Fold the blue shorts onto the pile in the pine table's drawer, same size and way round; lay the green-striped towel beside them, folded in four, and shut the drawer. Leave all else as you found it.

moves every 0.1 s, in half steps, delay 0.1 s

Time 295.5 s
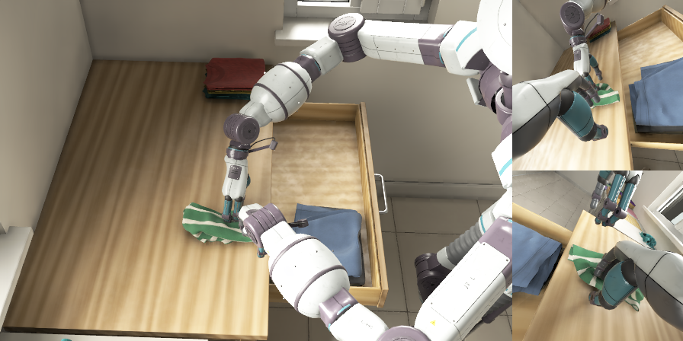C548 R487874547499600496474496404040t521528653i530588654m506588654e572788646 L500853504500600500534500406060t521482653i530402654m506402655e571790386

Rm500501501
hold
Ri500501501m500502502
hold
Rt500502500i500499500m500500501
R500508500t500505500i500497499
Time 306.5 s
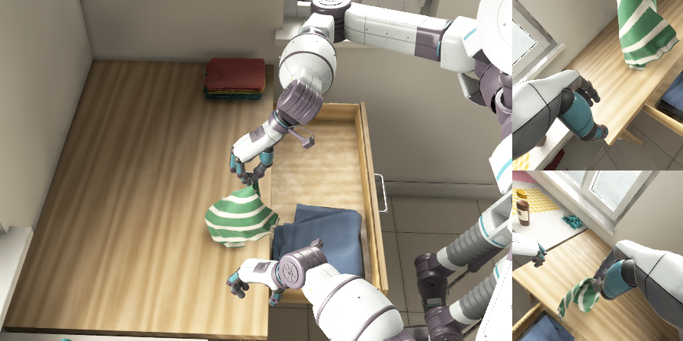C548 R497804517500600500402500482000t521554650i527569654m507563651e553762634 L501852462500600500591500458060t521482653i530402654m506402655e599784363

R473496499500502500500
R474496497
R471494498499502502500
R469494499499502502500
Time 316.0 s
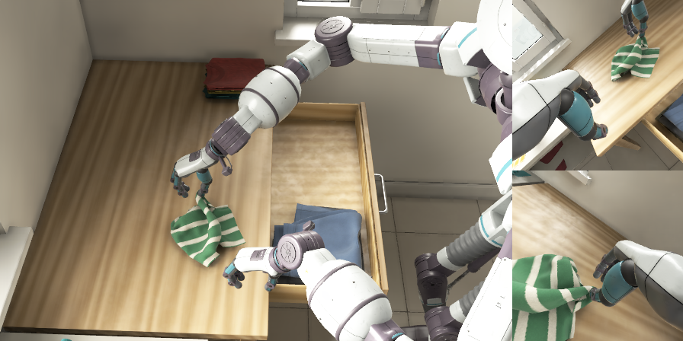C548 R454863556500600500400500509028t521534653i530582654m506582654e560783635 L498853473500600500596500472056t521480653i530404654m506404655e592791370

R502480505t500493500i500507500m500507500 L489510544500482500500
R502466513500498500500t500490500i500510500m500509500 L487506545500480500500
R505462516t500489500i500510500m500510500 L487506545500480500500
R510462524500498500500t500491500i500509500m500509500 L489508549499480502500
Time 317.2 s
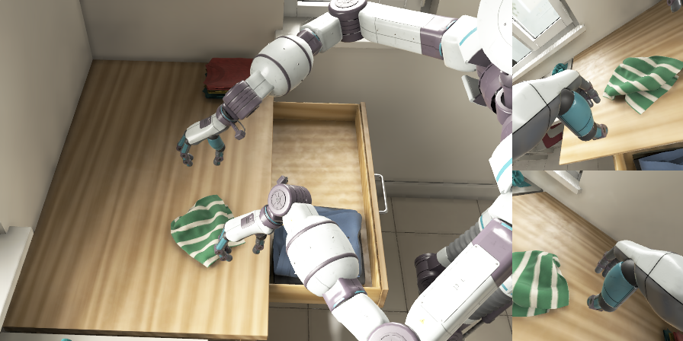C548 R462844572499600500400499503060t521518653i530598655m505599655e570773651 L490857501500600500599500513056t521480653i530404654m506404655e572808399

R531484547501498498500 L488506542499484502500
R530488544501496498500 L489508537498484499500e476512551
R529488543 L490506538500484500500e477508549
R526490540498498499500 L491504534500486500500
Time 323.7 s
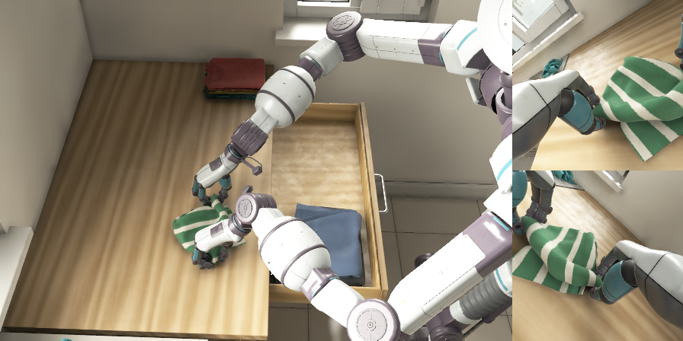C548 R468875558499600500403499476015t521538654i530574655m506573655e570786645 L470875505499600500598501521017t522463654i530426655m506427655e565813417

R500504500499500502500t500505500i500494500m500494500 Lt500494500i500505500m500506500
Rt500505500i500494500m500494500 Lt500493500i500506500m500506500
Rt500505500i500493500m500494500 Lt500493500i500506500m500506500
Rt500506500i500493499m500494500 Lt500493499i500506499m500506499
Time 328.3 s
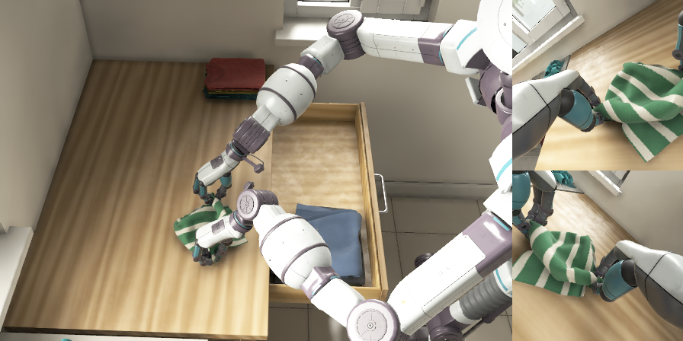C548 R469872557498600500403498476005t522547652i530571654m506574654e571785646 L470871506499600500598501521001t523451651i530431653m506427653e565813416

Rt502518494i500488496m501493498 Lt501487495i500510497m500504499
Rt502521492i500486495m501492497 Lt502484494i500512496m500504499
Rt502521491i499485494m500493497 Lt502482493i500514495
Rt503522491i499484494m500495498 Lt502478491i499517494m500505498
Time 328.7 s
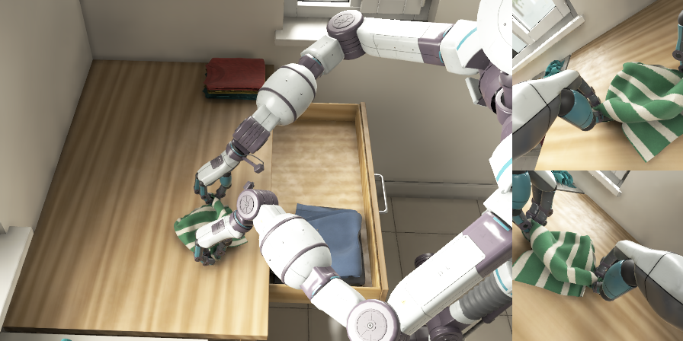C548 R469872557498600500403498476000t522552651i530569653m506567652e571785646 L470871506499600500598501521000t522450651i530431653m506433652e565813416

Rt503523490i499483493m500495498 Lt503476490i499519493m500505498
Rt503524489i499482492 Lt503475489i499519492m501505498
Rt503524489i499481492m500495498 Lt503473488i499520491m501505498
hold
Lm500505498
Rt503524489m501495498
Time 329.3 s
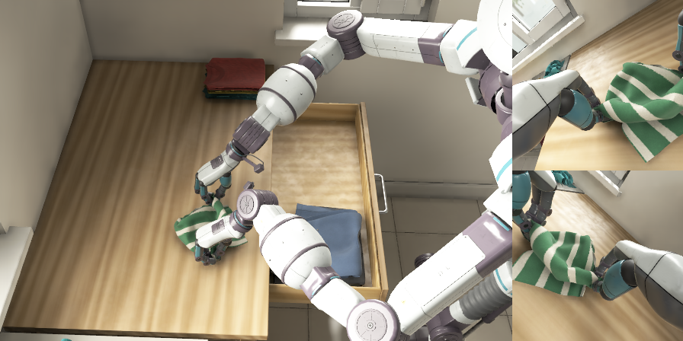C548 R469872557498600500403498476000t522552651i532569654m506565651e571785646 L470871506499600500598501521000t521450651i528431654m506435652e565813416

hold
hold
R500492500i497481492 L499494502
R500484500 L499488502
R497476501t503525489e495482504 L497480501
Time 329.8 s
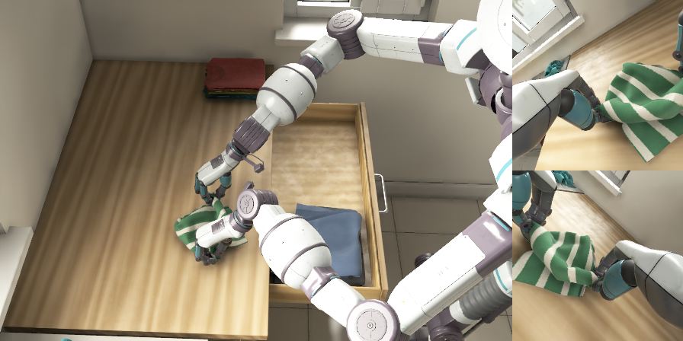C548 R469871557498600500403498476000t522552651i530569654m506565652e571785646 L470871506499600500598501521000t521450651i528431654m506435652e565813416

R498474499 L497478501
R496468498m500495498 L496474503
R496464498i500480492 L498472504
R496462500 L496470503e490484497
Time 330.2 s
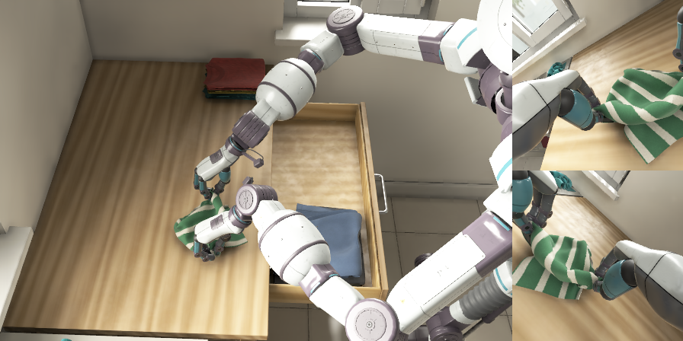C548 R468865557498600500403498476000t521553651i530569654m506565652e570782647 L470866506499600500598501521000t521450651i528431654m506435652e564811416

R497462501 L497470501
R496462500t503526488m500494497 L496470500
R496462500 L496470503
R496462498 L496468503
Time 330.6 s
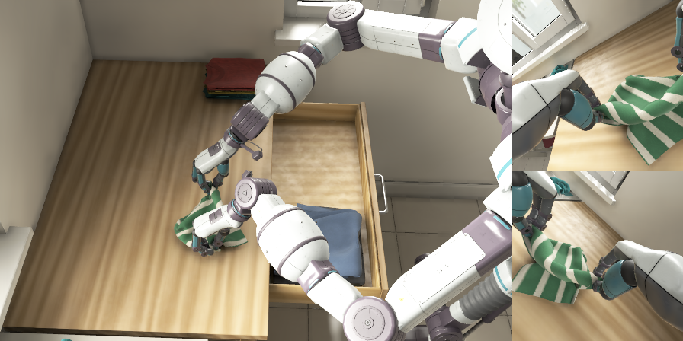C548 R468858557498600500403498476000t522553651i533568654m506565652e570779648 L469860506499600500598501521000t521450651i528431654m506435652e563809415

R496464500 L496470503
R496466500e495478504 L497474501
R497470501 L497476501
R498474499 L497480501
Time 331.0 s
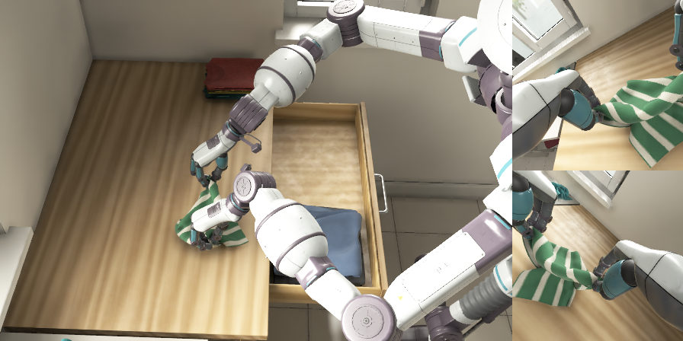C548 R467850557498600500403498476000t522553651i533568654m505564652e569776649 L469855507499600500598501521000t521450651i528431654m506435652e561807416

R498480499 L497482501
R498486499 L497490501
hold
hold
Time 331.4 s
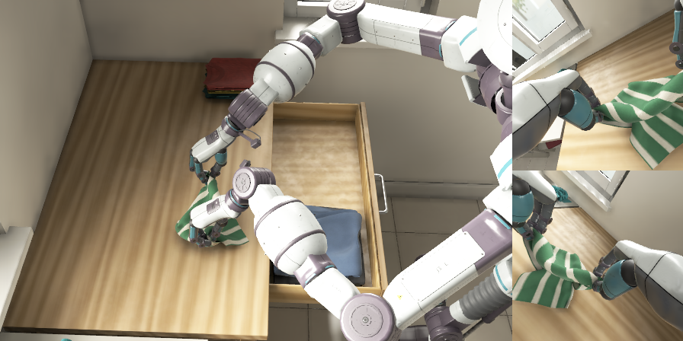C548 R466847557498600500403498476000t522553651i533568654m505564652e569773650 L468851507499600500598501521000t521450651i528431654m506435652e560806416

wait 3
R500488500 L500488500499502502500e497490494
R500476500499500502500 L500476500500502504500e495486493
R498462499500500504500 L499464502500502504500
R500460500500502504500 L502462501500504504500
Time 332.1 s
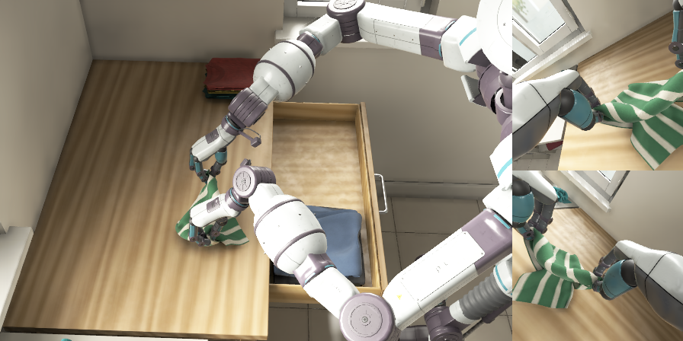C548 R466845557498600499403498476000t522553651i533568654m505564652e569773650 L468849507497600499598503520000t521450651i528431654m506435652e560804415

R499456502500502504500 L499456502500504504500
R499452502500502504500 L496452498500504504500
R497448501500500504500e501476507 L497448501500504504500
R496442500500500504500e501474507 L496444500497506505500
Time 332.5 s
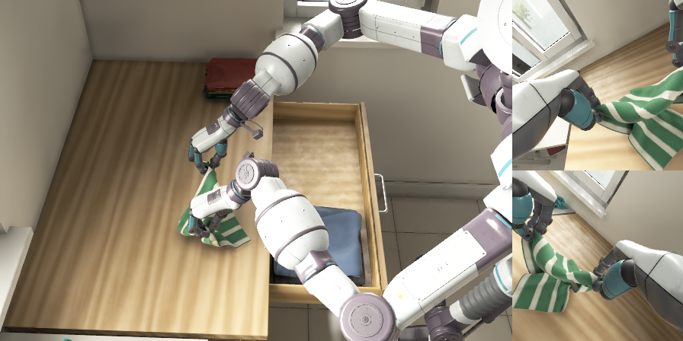C548 R466836557494600499403494477000t522553651i533568654m505564652e570770652 L467841507494600500598506518000t521450651i528431654m506435652e559802414

R496438500501502507500e501474507 L495442502499506506500
R496438500501502507500 L495438502499506506500
R495436502501502507500 L495438502499506506500e489472491
R493434501499500506500 L492434502499506506500e486468492
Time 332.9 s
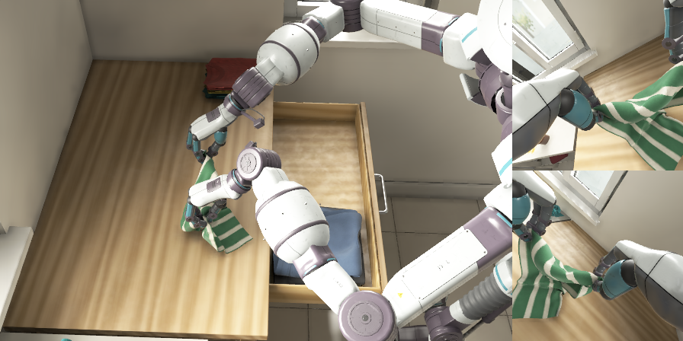C548 R465824557490599500403490478000t522553651i533568654m505564652e570765653 L466829507490599499599510514000t521450651i528431654m506435652e557797412

R492432502499502506500 L490434501499506506500e488468493
R490432501501502507500 L490434501499506506500e489470496
R488428500501502507500 L488430500501506507500e489470496
R487428499501500507500 L486432501501506507500e488470498
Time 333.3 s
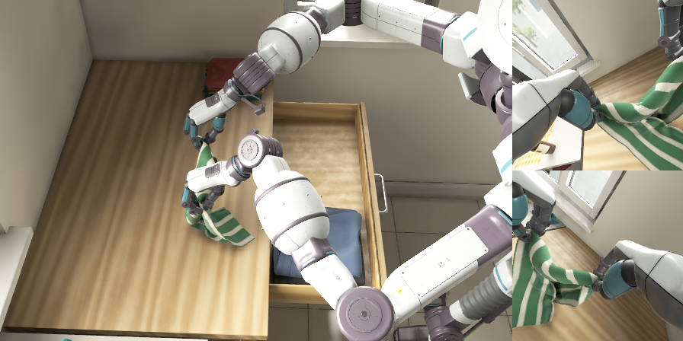C548 R463810558485599499403485479000t522553651i533568654m505564652e570760654 L464816507485599498598515509000t521450651i528431654m506435652e554791411

R487430499501502507500 L484432500498506508500e487470499
R486428501500502509500 L483430502498506508500e487468499
R484432500501502507500 L483432502500506509500e487468499
R482432504501502507500 L480434503501506507500
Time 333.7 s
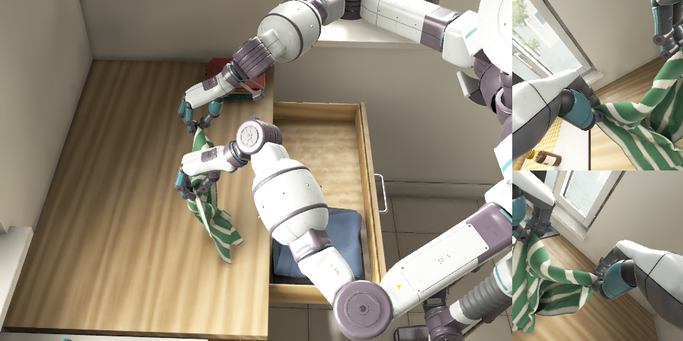C548 R460796557480598500404480480000t522553651i533568654m505564652e569755654 L461802507480598498598520505000t521450651i528431654m506435652e552784411

R479434500499502506500 L478436502501506507500
R478436502498502508500e492474493 L477438501499506506500
R477438501501500507500 L477440501498506508500
R477440501501500507500 L474442502498506508500
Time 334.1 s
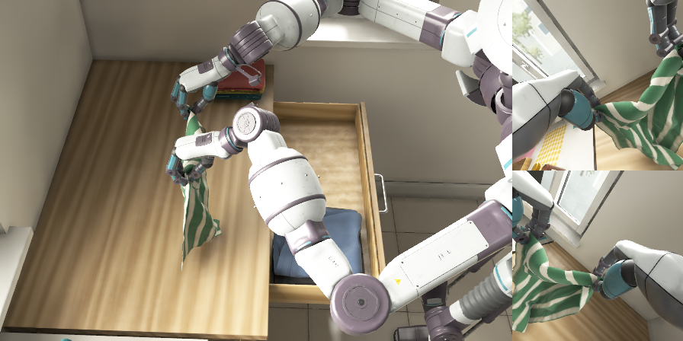C548 R456783558475597499405476481000t522553651i533568654m505564652e567751653 L457789508475597499597525501000t521450651i528431654m506435652e549779411

R478444499501502507500 L476448503501506507500i501521491
R477448501499502506500 L474450502501504507500
R476450503499502506500 L474454502499504506500e490472506
R476456503499502506500 L474458502499504506500t503473488e490472506
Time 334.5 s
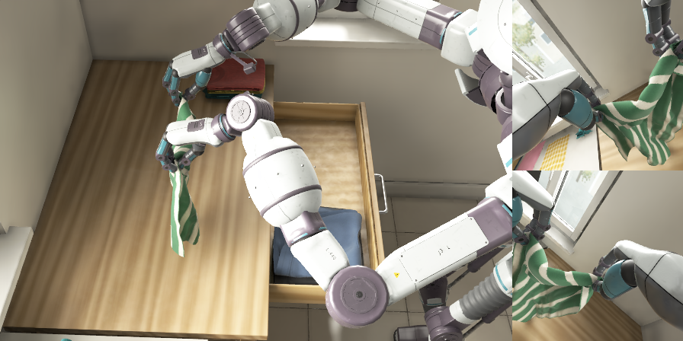C548 R451771558471596500406471482000t522553651i533568654m505564652e565747651 L452778508471596500596529497000t522450651i529431654m506435652e547774412

R477460501501500507500 L477460501500504504500
R478464502 L479466500500504504500
R479468500500500504500 L479468500500504504500
R482474499500502504500e493484492 L481476501500502504500m500505498
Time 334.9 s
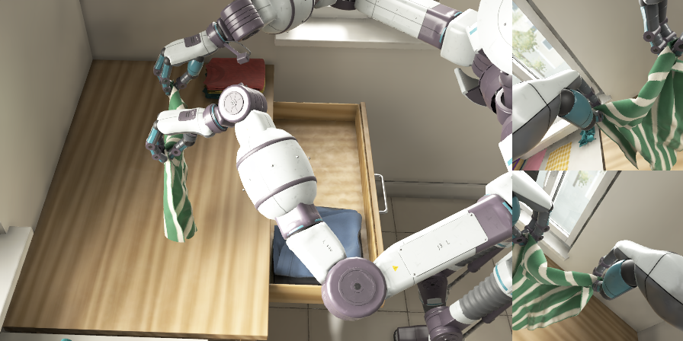C548 R446763558467595500407468482000t522553651i533568654m505565652e563744649 L447770509468595500594532494000t522449651i530431654m506435652e545769414

R489486499 L488486500501502503500
hold
R502500501 Lt503473488
hold
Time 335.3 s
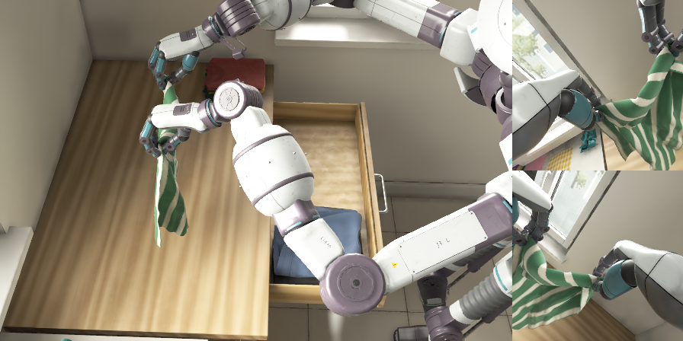C548 R444759558466594500408466483000t522553651i533568654m505565652e562742647 L444766509466594500594534493000t522449651i530431654m506436652e545767415

Li499522491
hold
hold
Lt504472488m501505498
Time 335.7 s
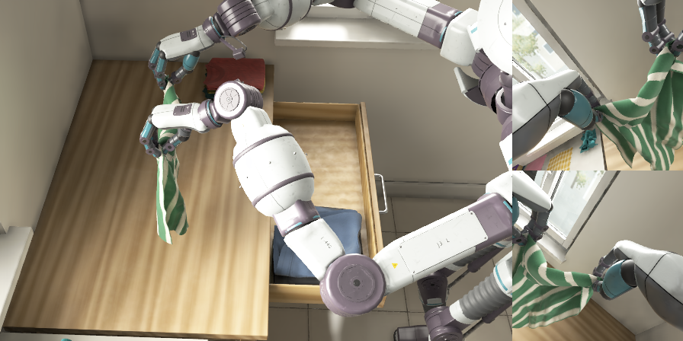C548 R444759558465594500408466483000t522553651i533568654m505565652e562742648 L444766509466594500594534493000t521449651i526431654m505436652e545767414

hold
hold
hold
Li504523490m501506497
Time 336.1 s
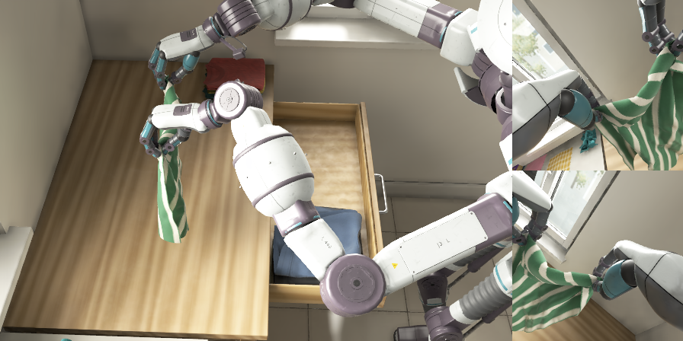C548 R444759558465594500408466483000t522553651i533568654m505565652e562742648 L444766509466594500594534493000t520449652i525431655m506436652e545767414

hold
hold
hold
Lt502472487
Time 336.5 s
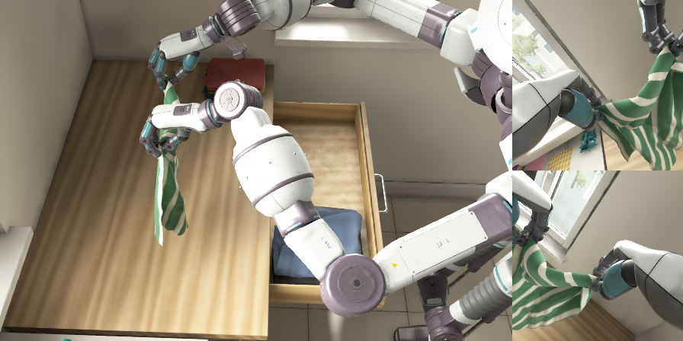C548 R444759558465594500408466483000t522553651i533568654m505565652e562742648 L444767509466594500594534493000t523449652i530431655m506437652e545767414

R497500501 L497504501
R496502500 L495510502
R493504501499500502500 L492516502499500502500
R491506500 L490520501
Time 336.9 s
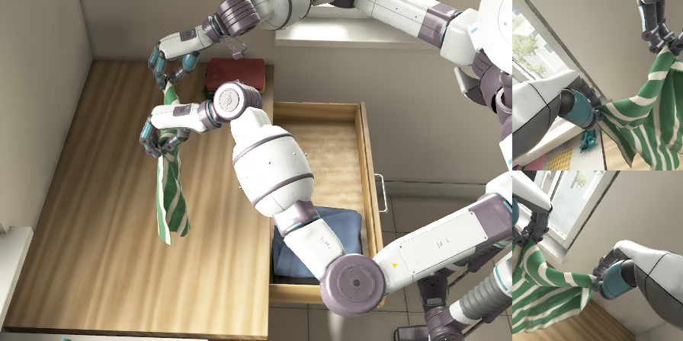C548 R444759558465594500408466483000t522553651i533568654m505565652e562742647 L444767509466594500594534493000t524449652i530431655m506437652e545768415

R488506500500502504500 L489524503501500503500
R488506500500502504500 L487526502501500503500
R488508500500502504500 L486528501501500503500
R487508499500500504500 L485528503500500504500
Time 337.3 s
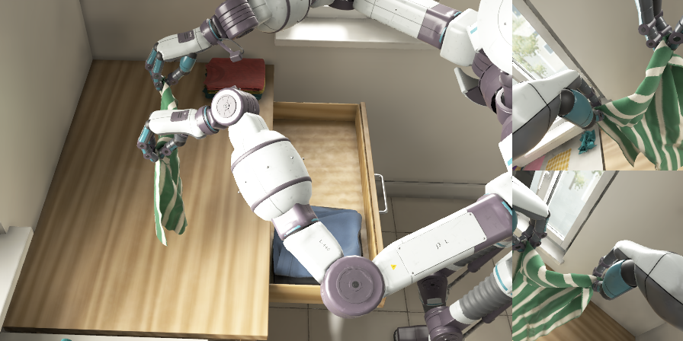C548 R441760558463593500408464484000t522553651i533568654m505565652e562744647 L441772509464593500593536493000t524449652i530431655m506437652e545771415

R487508499499500506500 L485532503e502512501
R487508499499500506500 L485534503e502512501
R486508501499502506500 L483534502501500503500e501514503
R485506498500502504500 L484532505500500504500e502518505
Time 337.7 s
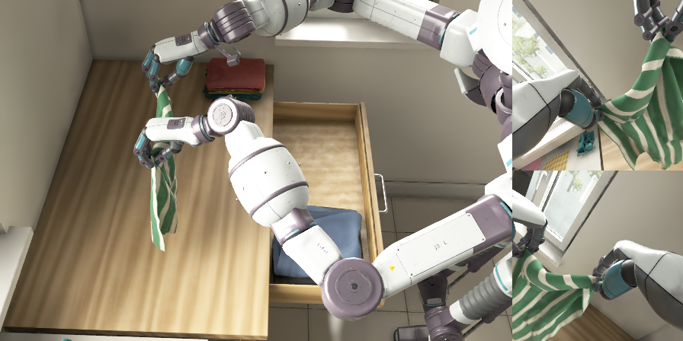C548 R439762558460592500409461484000t522553651i533568654m505565652e561746647 L438778510463593500593537493000t524449652i530431655m506437652e545773416

R485508498500502504500 L485534503500500504500e504518505
R487508499500500504500 L485530503500500504500e504514505
R487508502499500506500 L483530502
R487510502500502504500 L485532503501500503500
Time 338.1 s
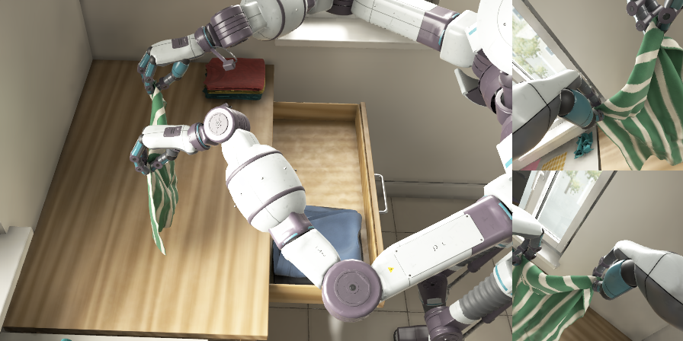C548 R435763558457590500411458485000t522553651i533568654m505565652e560747645 L434784510460592500591540493000t524449652i530431655m506437652e546776417

R487506502500502504500 L486528504
R488504500500502504500 L487524502501500503500
R491506500500500504500 L490522501501500503500
R492506498 L492520502
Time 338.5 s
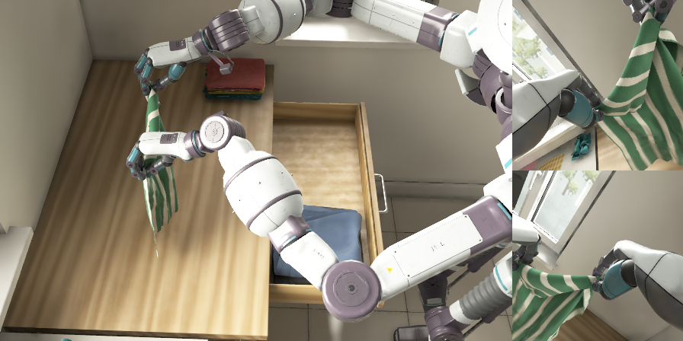C548 R433765558455589500412455486000t522553651i533568654m505565652e560749645 L431790511459591500591541493000t524449652i530431655m506437652e546779418

R494504499501500503500 L495514502499500502500
L497506501499500502500
R500500500
hold
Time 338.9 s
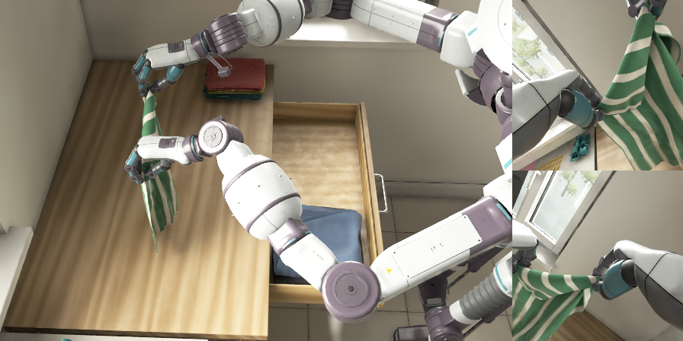C548 R431765558453588500413453486000t522553651i533568654m505565652e560749644 L430793511458591500590542493000t524448652i530431655m506437652e547781419

hold
hold
hold
hold
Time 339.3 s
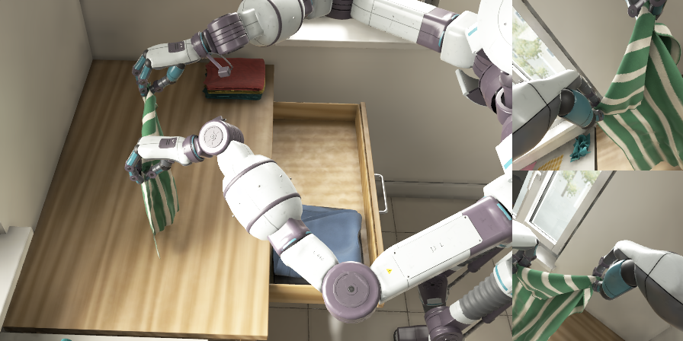C548 R431765558453588500413453486000t522553651i533568654m505565652e560749644 L430793511458591500590542493000t524448652i530431655m506437652e547781419

hold
hold
hold
hold
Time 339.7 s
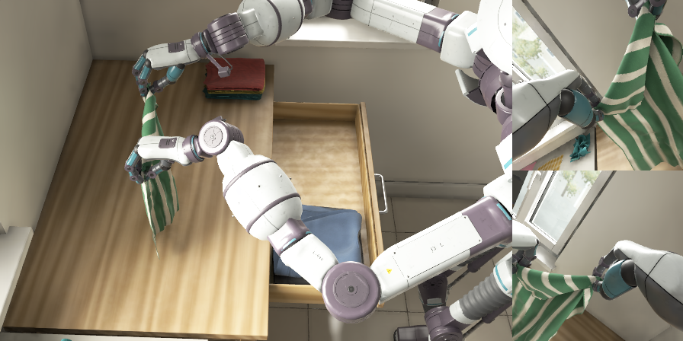C548 R431765558453588500413453486000t522553651i533568654m505565652e560749644 L430793511458591500590542493000t524448652i530431655m506437652e547781419

hold
hold
hold
hold
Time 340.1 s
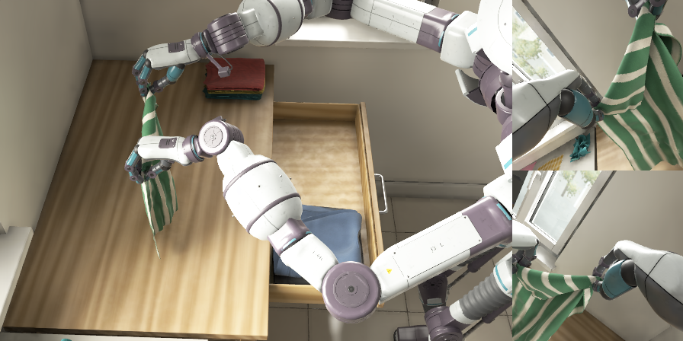C548 R431765558453588500413453486000t522553651i533568654m505565652e560749644 L430793511458591500590542493000t524448652i530431655m506437652e547781419

hold
R497512501498500499500 L497510501
R496522500499500497500 L495520502501500498500
R496534500 L492530502499500497500
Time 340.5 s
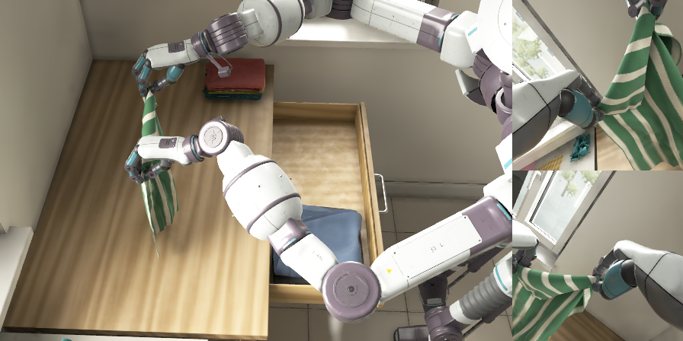C548 R431766558453588500413453486000t522553651i533568654m505565652e560750644 L430793511457590500590542493000t524448652i530431655m506437652e547781419

R496532500499500497500e498506499 L493530501499500497500
R500536500499500497500 L497534501499500497500e502508501
R506534501500500496500 L504534500e504508497
R516532500 L511528501501500498500
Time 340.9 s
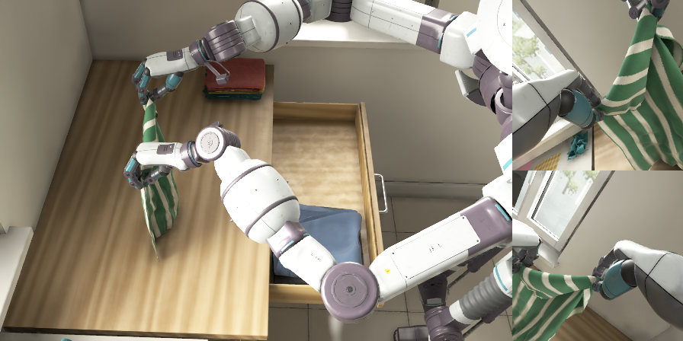C548 R431773558455589500412455486000t522553651i533568654m505565652e559752644 L429800512459591500591540493000t524449652i530431655m506437652e547784420

R523532499500500496500 L520530502500500496500
R534534500500500496500 L529530502500500496500
R541528500500500496500 L537524502500500496500
R550528500500500496500 L546524503500500496500
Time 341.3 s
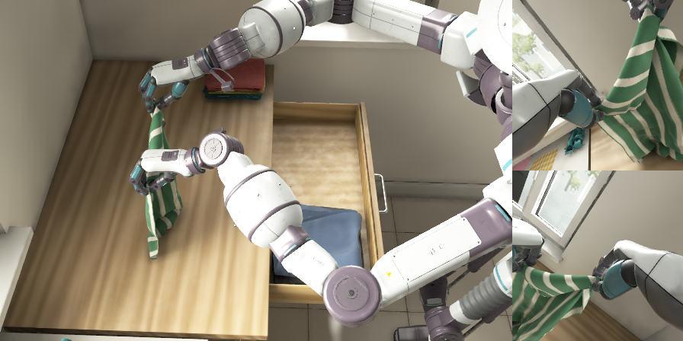C548 R435780558458591500410458486000t522553651i533568654m505565652e561754646 L432806512461592500592539493000t524449652i530431655m506437652e548786419

R554526498498500495500 L551522503500500496500
R557528500499500493500e523504524 L553526499500500496500e515512476
R556528499e523498524 L551528498498500495500
R557530497501500494500e522504521 L551530498498500495500
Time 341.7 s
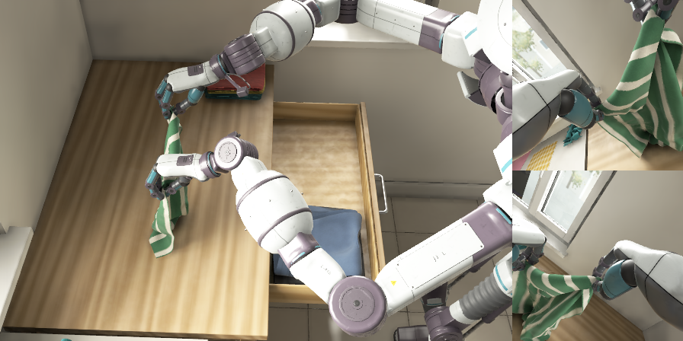C548 R446785558460592500409461486000t522553651i533568654m505565652e566757651 L442810512464593500593536493000t524449652i530431655m506437652e552790415

R554532498499500493500e522510519 L548530499501500494500
R551534498499500493500e520510518 L547532498501500494500
R550536500501500494500 L546534500
R551536498501500494500 L546536500498500495500
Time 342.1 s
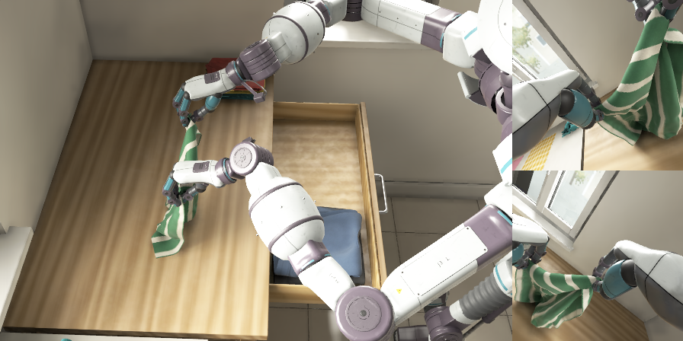C548 R457791558464593500408464486000t522553651i533568654m505565652e571758655 L452817512467594500594533493000t524449652i530431655m506437652e555793411

R548536499499500493500 L544536499498500495500
R548538499499500493500 L543538501499500493500
R548542499499500493500 L541540500
R548540499501500494500 L541538500501500494500
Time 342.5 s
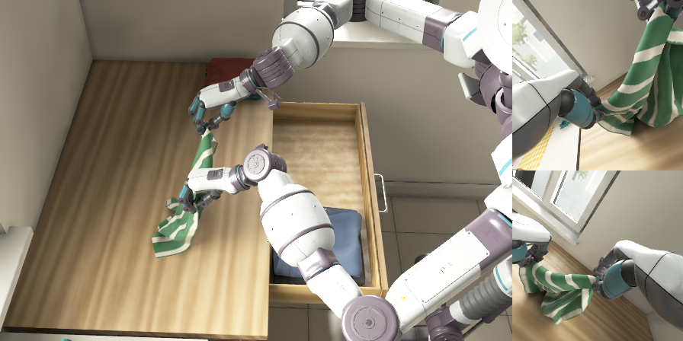C548 R467799558468595500406468486000t522553651i533568654m505565652e575761658 L462824512470595500595530493000t524449652i530431655m506437652e559797409

R546542500499500493500e518506512 L541540500e517514486
R544540499499500493500 L541540500498500495500
R544544499501500494500 L539542499498500495500
R543546501501500494500 L538544501499500493500
